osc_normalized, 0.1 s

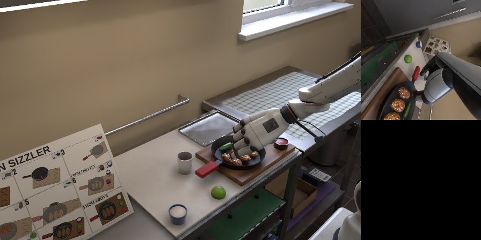R 509 -27 130, 63 -5 -78, 6 100 -1, 38, tips 22 26 177, 21 108 178, 9 62 105, -14 57 94, -30 55 85. Base. Camera -54 759 798, 64 -58 -50, -67 -75 0

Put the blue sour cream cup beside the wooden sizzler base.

[0.000, 0.151, -0.001, 0.002, 0.004, 0.072, 0.44, 0.000, 0.000, 0.000, 0.000, 0.000, 0.000, 0.000, 0.000, 0.000, 0.000, 0.000, 0.000, 0.000, 0.000, 0.000, 0.000, 0.000, 0.000]
